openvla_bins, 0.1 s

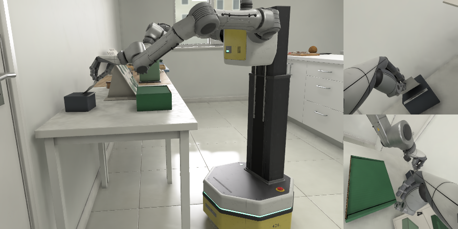R -147 -230 1517, 3 97 24, -64 20 -74, 15, tips 16 35 134, 25 66 136, 7 67 135, -11 67 131. L -353 -174 1349, -52 82 23, 85 52 9, 0, tips 18 -45 133, 25 -56 135, 7 -58 135, -11 -53 130. Base. Camera 1096, -3 -97 -24

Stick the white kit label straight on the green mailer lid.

130 131 125 128 123 127 34 128 127 129 128 128 128 128 127 128 128 129 128 136 116 123 128 124 138 0 128 128 128 128 128 128 128 128 128 128 128 128 128 128 128
